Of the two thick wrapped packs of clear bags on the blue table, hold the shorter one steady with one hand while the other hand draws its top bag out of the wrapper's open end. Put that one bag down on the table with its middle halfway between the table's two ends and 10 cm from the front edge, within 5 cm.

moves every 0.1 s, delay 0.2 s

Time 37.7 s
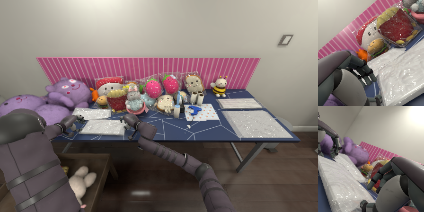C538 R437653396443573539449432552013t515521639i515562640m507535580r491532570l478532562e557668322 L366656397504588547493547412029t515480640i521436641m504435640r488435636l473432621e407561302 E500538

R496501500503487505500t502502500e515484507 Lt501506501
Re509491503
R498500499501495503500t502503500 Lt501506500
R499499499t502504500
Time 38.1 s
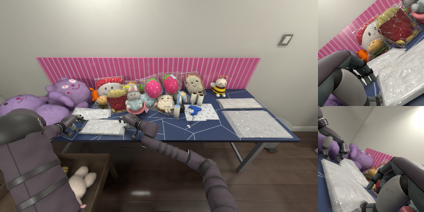C538 R435653397436569533445428544014t514520640i515562640m507535580r491532570l478532562e562662325 L366656397504588547493547412029t515480640i521436641m504435640r488435636l473432621e407561302 E500538

hold
hold
Rt503505500
R500500499
R499503499 Lt501506501
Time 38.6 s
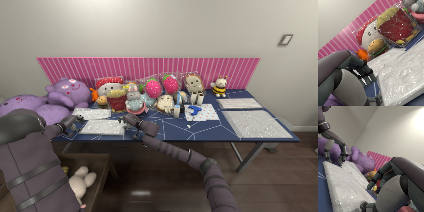C538 R435653396435569533445428543013t515521640i515562640m507535580r491532570l478532562e563662325 L366656397504588547493547412030t515480640i521436641m504435640r488435636l473432621e407561302 E500538

R499505499
R499506499
R501504499t503504499
R503503499500500496500
R505502499500500492500
